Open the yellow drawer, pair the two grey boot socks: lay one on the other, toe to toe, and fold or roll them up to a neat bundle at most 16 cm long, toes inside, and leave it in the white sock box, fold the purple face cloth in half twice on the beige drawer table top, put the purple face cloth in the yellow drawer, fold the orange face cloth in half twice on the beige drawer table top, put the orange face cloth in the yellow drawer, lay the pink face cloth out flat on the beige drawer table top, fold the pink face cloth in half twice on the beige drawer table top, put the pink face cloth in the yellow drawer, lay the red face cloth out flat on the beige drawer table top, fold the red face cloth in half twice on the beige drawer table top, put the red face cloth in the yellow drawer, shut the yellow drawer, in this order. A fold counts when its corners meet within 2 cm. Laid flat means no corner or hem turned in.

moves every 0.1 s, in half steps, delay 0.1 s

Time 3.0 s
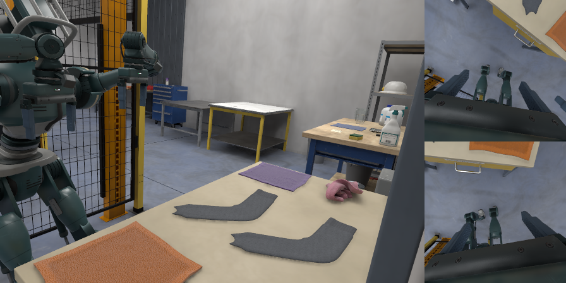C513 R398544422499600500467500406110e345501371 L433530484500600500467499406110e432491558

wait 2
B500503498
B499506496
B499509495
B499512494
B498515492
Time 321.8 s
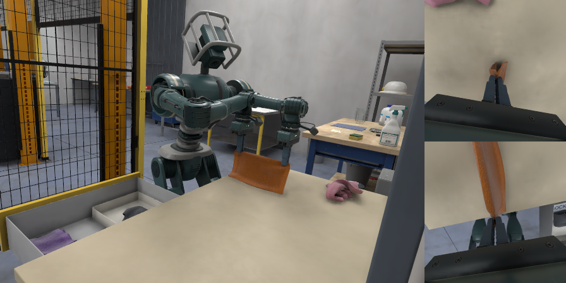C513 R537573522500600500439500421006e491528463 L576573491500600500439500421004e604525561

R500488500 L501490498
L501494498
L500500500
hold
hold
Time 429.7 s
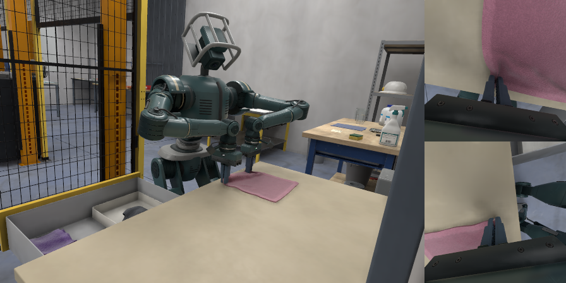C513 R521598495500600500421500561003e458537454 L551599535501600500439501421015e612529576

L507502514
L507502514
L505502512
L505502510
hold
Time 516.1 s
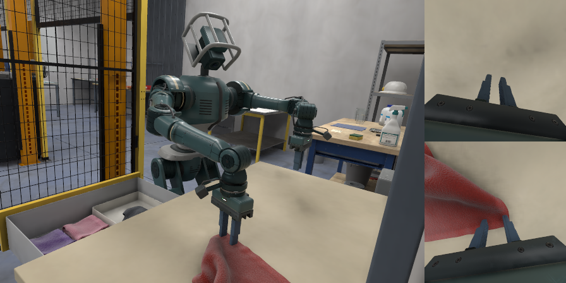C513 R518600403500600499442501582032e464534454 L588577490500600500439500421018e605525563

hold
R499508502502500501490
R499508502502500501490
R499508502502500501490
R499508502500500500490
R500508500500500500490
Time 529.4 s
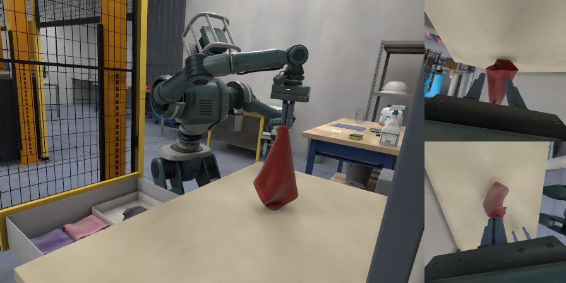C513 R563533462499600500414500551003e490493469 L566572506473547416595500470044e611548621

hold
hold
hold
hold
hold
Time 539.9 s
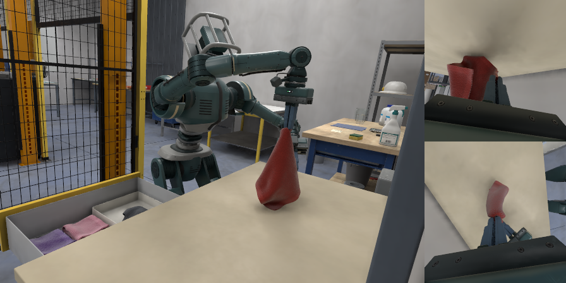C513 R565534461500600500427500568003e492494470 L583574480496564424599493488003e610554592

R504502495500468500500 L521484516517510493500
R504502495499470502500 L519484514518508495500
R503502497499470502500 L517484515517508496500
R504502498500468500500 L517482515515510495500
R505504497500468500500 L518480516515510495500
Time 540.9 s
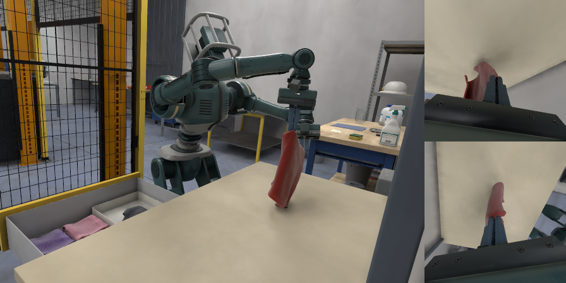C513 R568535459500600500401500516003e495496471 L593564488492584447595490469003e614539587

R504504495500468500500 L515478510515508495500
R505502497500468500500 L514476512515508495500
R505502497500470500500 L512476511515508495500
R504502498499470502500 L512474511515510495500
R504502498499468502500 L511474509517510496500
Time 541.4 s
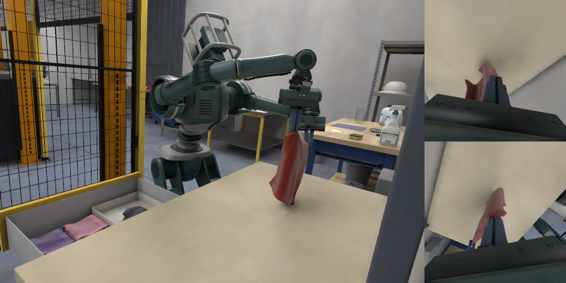C513 R569536458500600500401500487003e497497471 L596558491492591460591490460003e614533583

R504502495500468500500 L509474508517508496500
R504502495500468500500 L510474506517508493500
R503502497498468499500 L510472506517508493500
R504502498498470499500 L508472507515510495500
R504502495500470500500 L508472507515510495500
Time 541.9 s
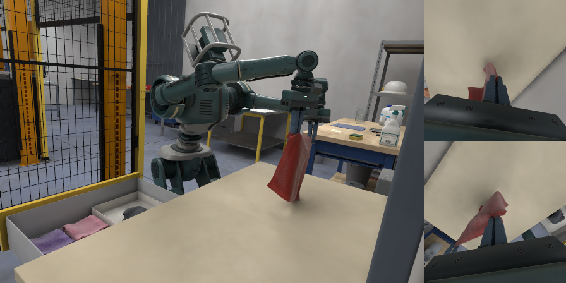C513 R570537457500600500410500456003e498498472 L599550493495597477587493451003e611524575

R504504495500468500500 L508474507515508495500e490458478
R504504495500468500500e506498505 L506472505517508496500e489448482
R503502497499468502500 L505470504517508496500e486448480
R504500495499470502500 L506470502515508495500e485452481
R504504495499470502500 L506474502515510495500e482454481
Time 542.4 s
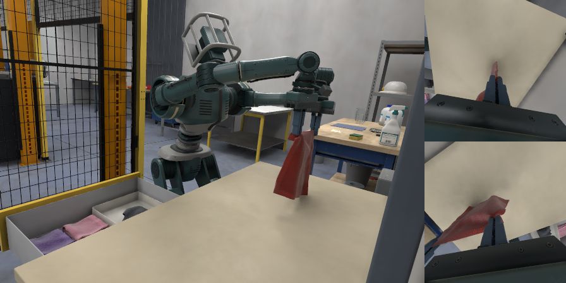C513 R571537457500600500426500432003e500498474 L601542494497600492582497443003e608512569

R501504496500474500500 L506478502512508495500e483460485
R500502497500482500500 L503482503510504495500e486470488
R500500497 L503490503
R500500497499496502500
hold
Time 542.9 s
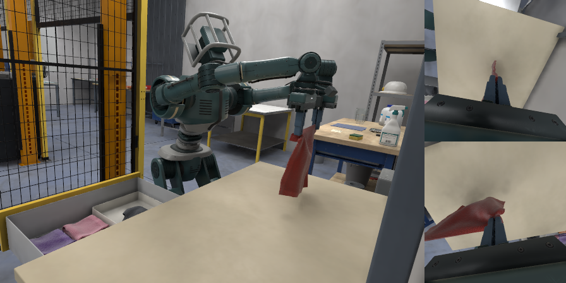C513 R572538456501600501439501421003e501499474 L601538495501600500579499439003e605505567

R497502497
hold
hold
hold
hold
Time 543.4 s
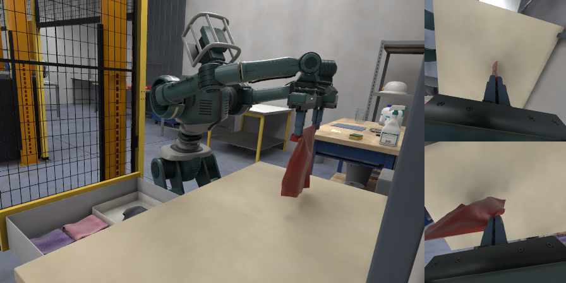C513 R572538456500600501439501420003e501499474 L601538495501600500579499439003e605505567

hold
hold
hold
hold
hold
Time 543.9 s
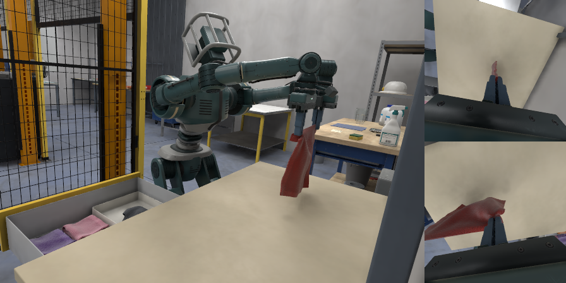C513 R572538456500600501439501420003e501499474 L601538495501600500579499439003e605505567

hold
hold
R493506502 L498508506
R485514508497502500500 L491514511502500501500e507498514
R478524516 L481522515e510498522
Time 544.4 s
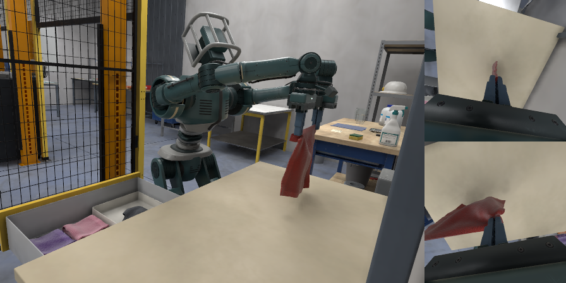C513 R572538457500600500439501421003e500499474 L601538495501600500579499439003e605505567

R472530520 L474528520e513504525
R469532523 L472532523e514512523
R468530525 L470532525e514514523
R466530523 L469530526
R466530523 L468530525
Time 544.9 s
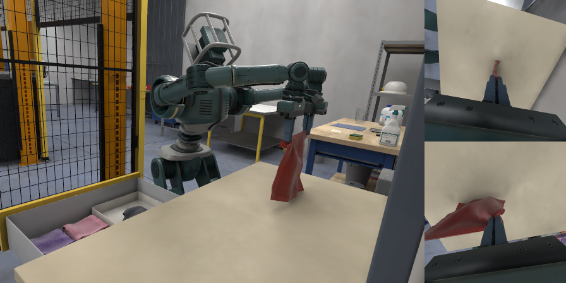C513 R565545462501600499439500421003e490501466 L594545500500600500579500439003e608506572

R467532522 L468532525
R467532522 L470532525
R467532522 L470532525
R469534520 L470534525
R469536520 L472536523
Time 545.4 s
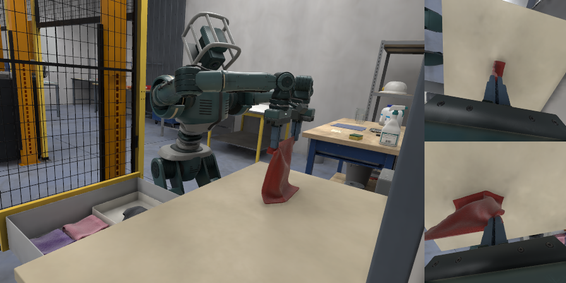C513 R557553469501600499439500421003e482504461 L586553506500600500579500439003e611510576

R470536522 L473536522
R470536522 L472536523
R472534520 L472536523
R470536519 L472536523
R469536520 L473536522
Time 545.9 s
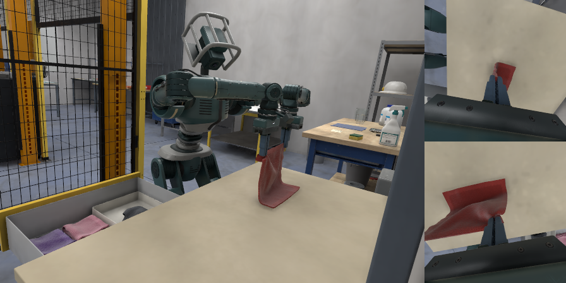C513 R550563474501600499439500421003e476507458 L578562512500600501579500439003e612514579

R470536519 L473536522499500502500
R472536520 L472538523
R472538520 L472538523
R472536520 L473536522
R470536519 L473536522
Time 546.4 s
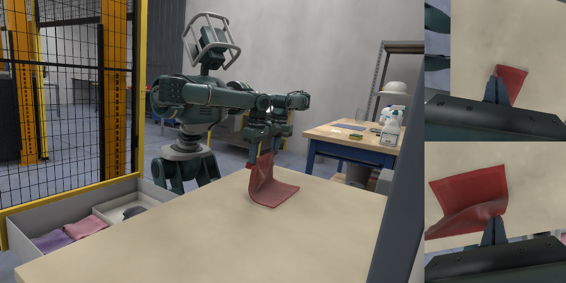C513 R542572480501600499439500421003e471511456 L571572517500600500579500439003e613519580

R470538519 L472536523
R470538522 L472538523
R472536520 L473536522
R472536520e487508497 L472536523
R470536522 L470536525
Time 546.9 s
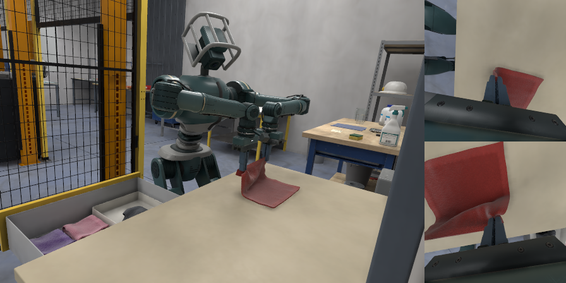C513 R535582486501600499439500421003e467516454 L564582523500600500579500439003e613524580

R469534520 L472536523
R470536519 L470534522
R472536520 L470534522
R472536523 L472534523
R472534526 L470534525
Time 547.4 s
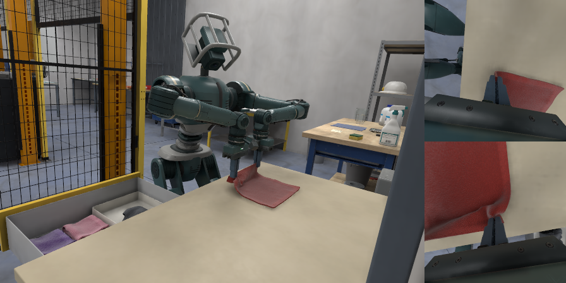C513 R528591491501600500439500421003e465519454 L557591528500600500579500439003e613529579

R475534526 L470530522
R481528521 L476524519
R487520518 L482516514
R494508510 L491508508
R497502503
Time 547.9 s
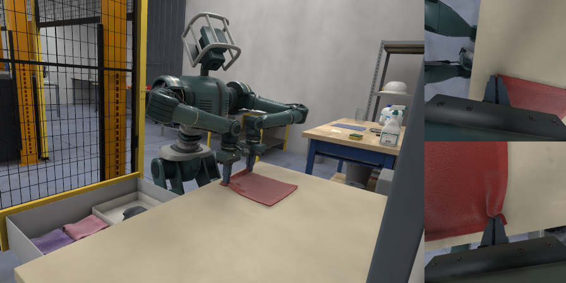C513 R522599497500600499439500421003e465524453 L550598534500600500579500439003e612534577

hold
hold
R500502500
hold
hold
R500502500
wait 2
R498502499
hold
R499504502
hold
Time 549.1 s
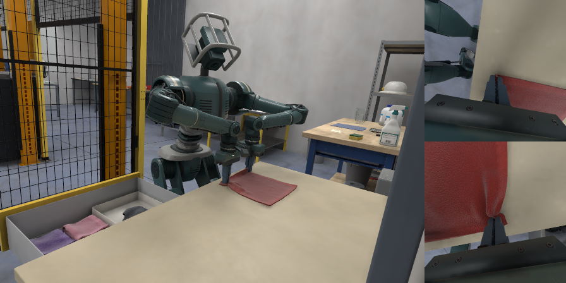C513 R522599498501600499439500421003e464524453 L550598534500600500579500439003e612534577

R500502500
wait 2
R497502497500500503534
R492502493
R489502491500500500500
R488500492
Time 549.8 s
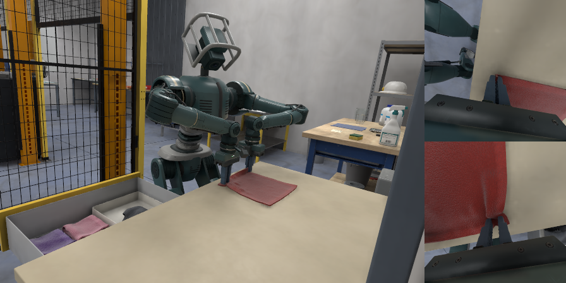C513 R521600497499600499439499421018e464524453 L550598534500600500579500439003e612534577

R488500492
R489500491
R492500493
hold
R500502500
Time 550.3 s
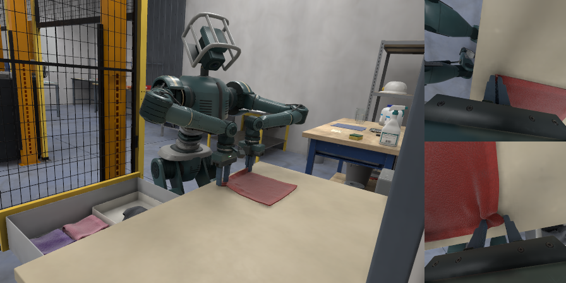C513 R519599495500600500438500421037e460524453 L550598534500600500579500439003e612534577

R500502500
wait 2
R500496500 L500500500500500500519
R500488500
R500478500
R500470500 L499500502
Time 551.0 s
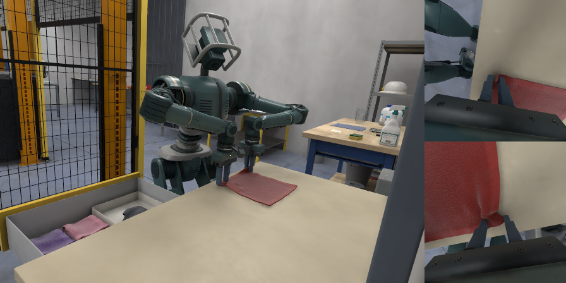C513 R519599495500600499438500421037e460524453 L550598534500600500580500439017e612534577

R505468504 L492500506
R508468509 L485500511
R512472516 L482500514
R516476522 L482500514
R519486524 L482500514
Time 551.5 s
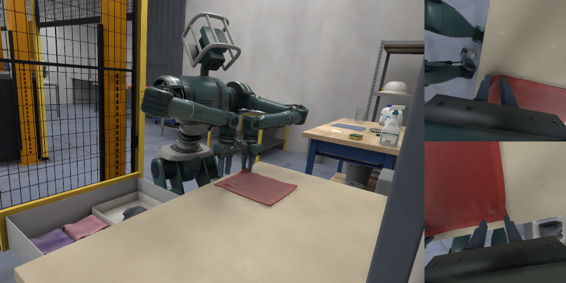C513 R520590497500600499438500421037e461520453 L548598536500600500580500439022e611535576

R519494524 L482500514
R520498526 L486492509
R520498526 L492480506
R520498526 L500468500
R519498527 L507462495
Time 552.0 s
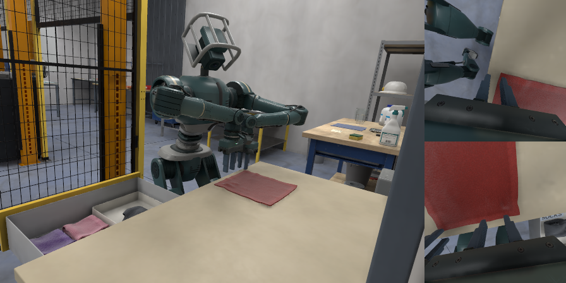C513 R525588503500600499438499421037e470519455 L544596539500600500579500439022e610535574

R519500530 L514456481
R519506530 L522456469
R511508523 L518468471
hold
R501504508
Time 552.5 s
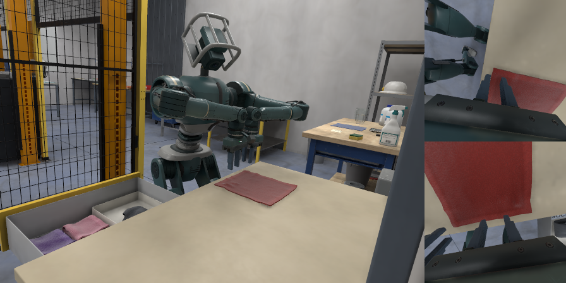C513 R530587509503600506438506422037e473520455 L548588536498600496579499439022e613530579

hold
L502500494510500495513
L512500489
R502498504489496504500 L526500483511500496500
R502498504488494505500 L544500475512500495500
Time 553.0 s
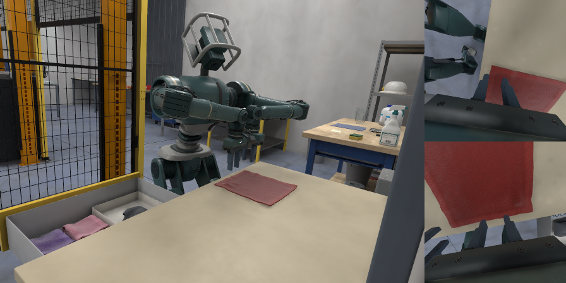C513 R530588509501600503437503422037e476520456 L549587535498600496579499438033e613529579

R501496498489496504500 L558498471514502493500
R500498500492496503500e517484507 L560498468512506495500
R498500499493498502500 L555496465508512497500
R501500498 L547496462504522498500
R502500501 L540496458501532498500e496488489
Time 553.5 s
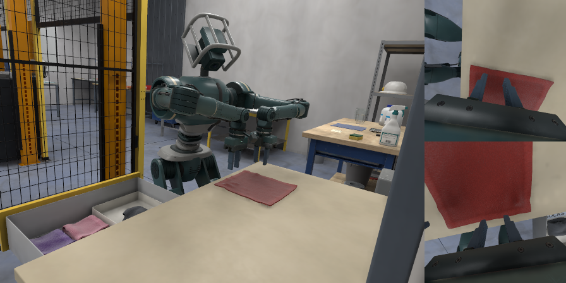C513 R530588510498600496440495420037e481517458 L564586526502600504574502433035e613527580

L536498457500538500500e496488489
R503500503 L536498457498538499500
L536500457498538499500
R503502503 L533500457500538500500
R503500503 L523500459500538500500
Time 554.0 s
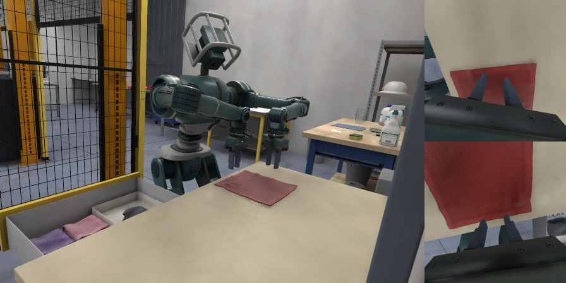C513 R530588510498600495440495420037e482517458 L572585516503600503550501413035e612526577

R505500504 L512500462500538500500
R505500504 L508502464500538500500
R505500504 L508502464498538499500
R506500502 L508502464498538499500
R507500504 L508502464500538500500
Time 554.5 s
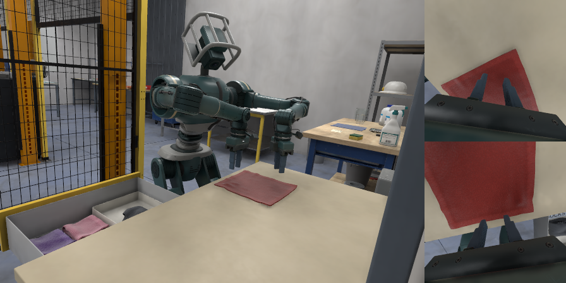C513 R532588511498600495440495420037e484517459 L577586504504600502513501401035e609525570

R506500505 L506502463500538500500
R505500504 L505502464500538500500
R505500504 L502502464500538500500
R505500504 L498504463500538500500
R505500504 L492506461500538500500
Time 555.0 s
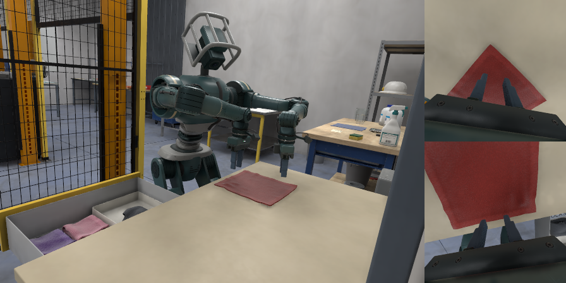C513 R533588512498600495440495420037e485517460 L578586495504600501477502403035e605526562

R505500504 L488506460500538500500
R506500505 L485504460499538502500
R505500504 L486504461499536502500
R505500504 L488504468500530500500
L491504476498522499500
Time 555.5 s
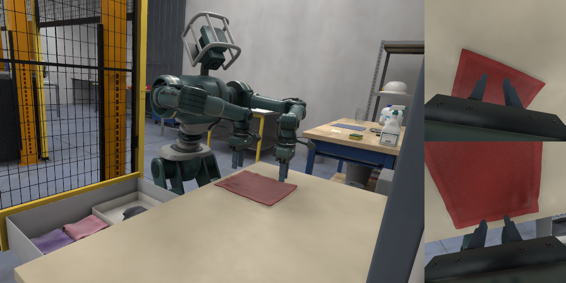C513 R534588513498600495440495420037e487517461 L574588484504600499446501416035e599527554

L496502489498512499500
hold
hold
R501506498501500498500 L498506499500500503500
R500514497504500498500 L498514499502500504500
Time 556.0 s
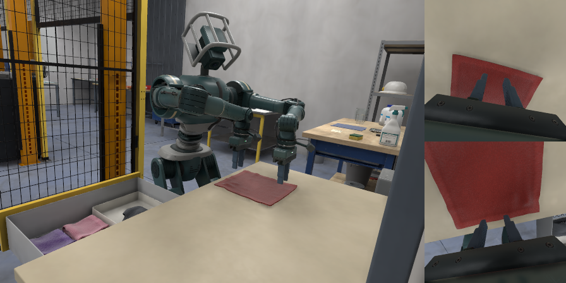C513 R535588514498600495440495420037e487517461 L574588482504600498439501421035e598527553

R498524496507500498500 L497524497503500505500
R497532495507502498500 L495530496503500505500
R498536496 L497534497
R500534497501500498500 L497534500
R500528500 L500528500
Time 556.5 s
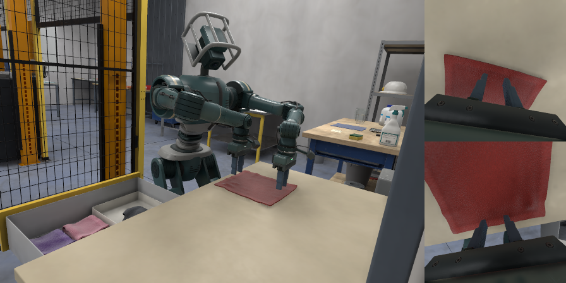C513 R534596512500600500439500421037e484523459 L573595481500600500439500421035e596531552

R500520500 L498520499
R500510500
L500502500
R499500502
hold
